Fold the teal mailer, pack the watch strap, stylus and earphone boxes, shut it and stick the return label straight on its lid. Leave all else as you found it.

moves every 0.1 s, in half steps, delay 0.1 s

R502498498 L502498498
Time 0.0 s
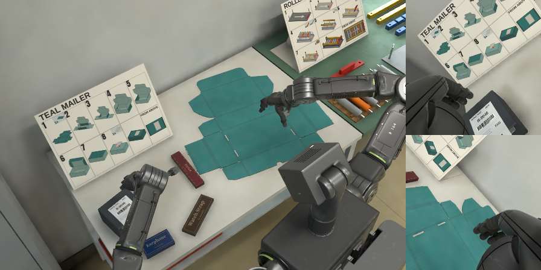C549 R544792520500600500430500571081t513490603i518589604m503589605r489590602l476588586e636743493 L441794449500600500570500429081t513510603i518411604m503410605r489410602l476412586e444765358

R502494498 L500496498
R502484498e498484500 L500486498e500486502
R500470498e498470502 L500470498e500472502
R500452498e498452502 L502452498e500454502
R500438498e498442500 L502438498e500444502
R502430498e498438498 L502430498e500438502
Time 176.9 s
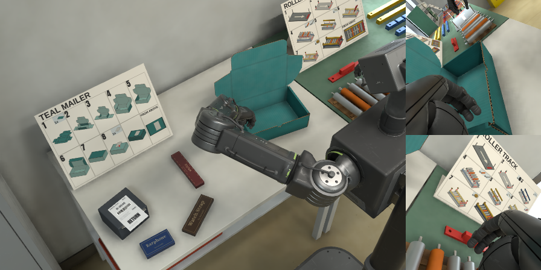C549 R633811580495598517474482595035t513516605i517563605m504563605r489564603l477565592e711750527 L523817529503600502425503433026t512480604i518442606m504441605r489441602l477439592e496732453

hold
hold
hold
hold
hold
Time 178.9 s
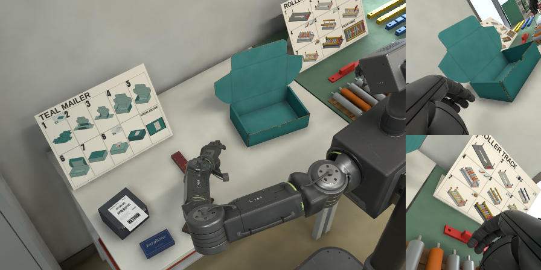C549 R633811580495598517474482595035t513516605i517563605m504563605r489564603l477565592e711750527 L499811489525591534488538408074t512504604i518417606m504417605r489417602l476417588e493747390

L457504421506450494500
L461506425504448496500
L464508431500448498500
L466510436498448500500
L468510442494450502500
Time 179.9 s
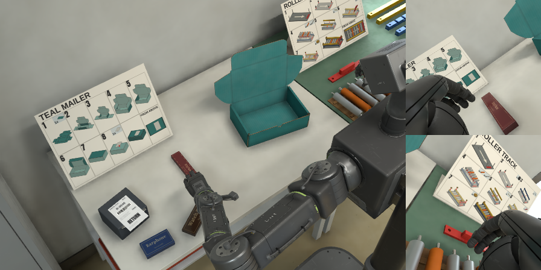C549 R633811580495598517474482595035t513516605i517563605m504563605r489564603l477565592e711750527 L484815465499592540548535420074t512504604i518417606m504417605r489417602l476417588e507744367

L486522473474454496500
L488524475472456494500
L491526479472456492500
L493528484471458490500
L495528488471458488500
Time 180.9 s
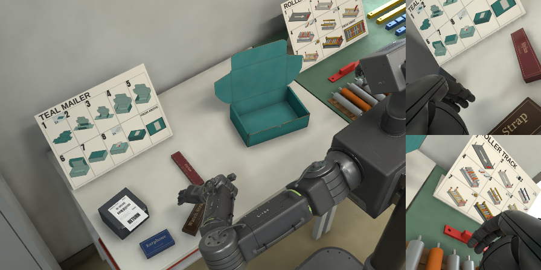C549 R633811580495598517474482595035t513516605i517563605m504563605r489564603l477565592e711750527 L480825458498600504589503454074t512504605i518417606m504417605r489417602l476417588e501749376

hold
hold
hold
hold
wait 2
L500498500
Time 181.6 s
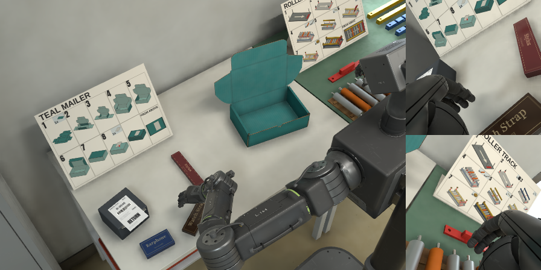C549 R633811580495598517474482595035t513516605i517563605m504563605r489564603l477565592e711750527 L480827458500600500591500458074t512504605i518417606m504417605r489417602l476417588e499752379

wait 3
L502538502t500497500i500502500m500502500r500502500l500502501
L504574504500498500500i500501500m500501500r500503500
L504594504t500491501i500503501m500502500
L504586502t500499500i500501500m499500500
L504558498t500494501i500503500m500502500
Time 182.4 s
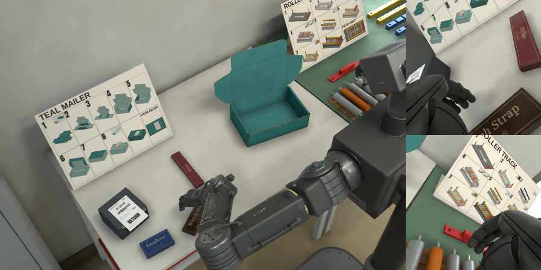C549 R633811580495598517474482595035t513516605i517563605m504563605r489564603l477565592e711750527 L480836459500600500591500458067t512498605i518419606m504419605r489419602l476419589e497758383

Lt500503499i500499499
Lt500499500m500501500
Lt500493500i500502500m500502500r500505500l500504502
Lt500497500i500504500m500505500l501512503
Lt500494500i500510500m500510500r500509500
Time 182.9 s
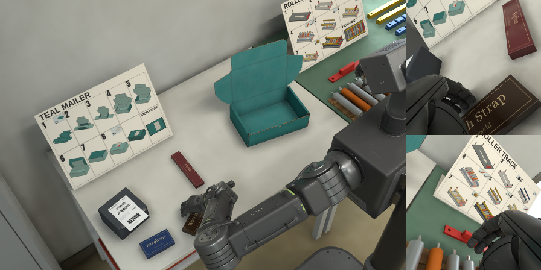C549 R633811580495598517474482595035t513516605i517563605m504563605r489564603l477565592e711750527 L480842459500600500591500459061t513494605i518421606m503421605r489422602l476421590e497760384

Lt500492500i500511500m500512500r500512500
Lt500491500i500511500m500512500r500512500l500503500
Lt500500499i500501500m500501500r500505500
Lt500493499i500501500m500500499r500501500
Lt500484498i500504500m500501499r500502499
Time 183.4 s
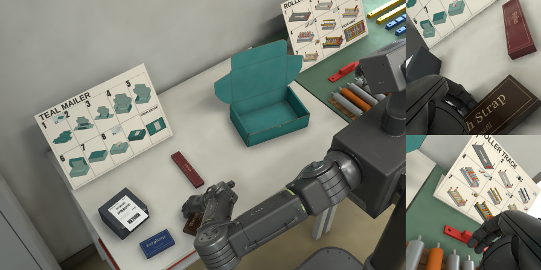C549 R633811580495598517474482595035t513516605i517563605m504563605r489564603l477565592e711750527 L480842459500600500591500458045t513491605i518432606m503433606r489434603l477432592e497760384

Lt501483498i500507499m500503499
Lt501483497i500511498m500508499l500502500
Lt500483497i500512498l500505500
Lr501504500
Li499510499
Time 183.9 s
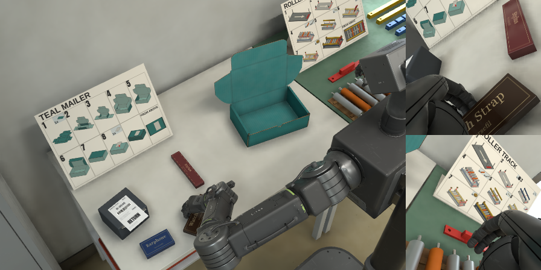C549 R633811580495598517474482595035t513516605i517563605m504563605r489564603l477565592e711750527 L480842459500600500591500459043t514488605i518433605m503433605r489433602l477435592e497760384

hold
hold
L500474500
L500446498500502500500
L500406498500508500500
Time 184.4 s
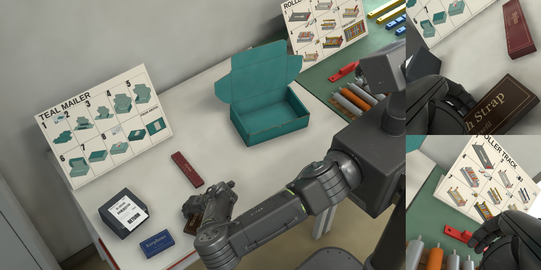C549 R633811580495598517474482595035t513516605i517563605m504563605r489564603l477565592e711750527 L480841459500600500591500458043t514488605i517433605m503433605r490434602l477437592e497758383

L504378498500518500500
L510360497500526500500
L518354499500534500500
L531364516500542500500
L546384537500548500500t499482496i500510499
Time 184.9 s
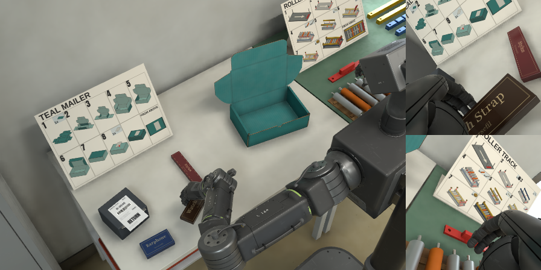C549 R633811580495598517474482595035t513516605i517563605m504563605r489564603l477565592e711750527 L481820459500600500586500449043t514488605i517433605m503433605r490434602l477437592e501748376

L559418570500548498500
L570450597500544498500
L579478613500538498500
L588494618502530500500
L599504615502526500500
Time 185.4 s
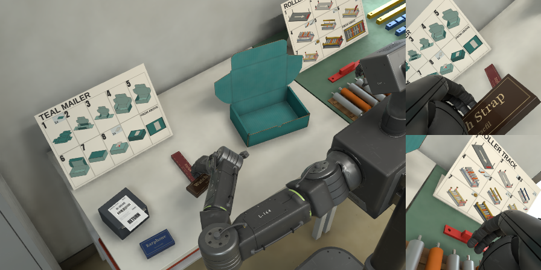C549 R633811580495598517474482595035t513516605i517563605m504563605r489564603l477565592e711750527 L491804472500600499567499426043t513489604i518433605m503433605r490434602l477437592e498750380

L605508609502522500500e463576632
L607512607502520500500e472564644
L605514609502518500500e476540651
L597516615500516500500e483518661
L586516622500514500500e491496666
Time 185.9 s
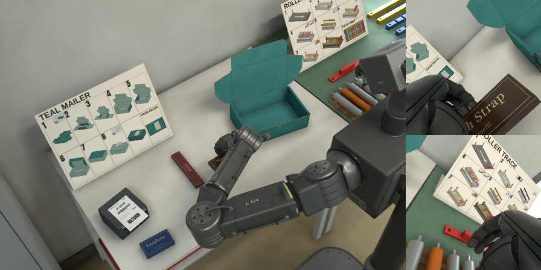C549 R633811580495598517474482595035t513516605i517563605m504563605r489564603l477565592e711750527 L511806494500600500555500417043t513489604i518433605m503433605r490434602l477437592e491764405

L578518627500514500500e501474668
L573518631502514500500e511458665
L569518631502514500500e523448660
L565516633502512500500e538450655
L563516633502510500500e551470644
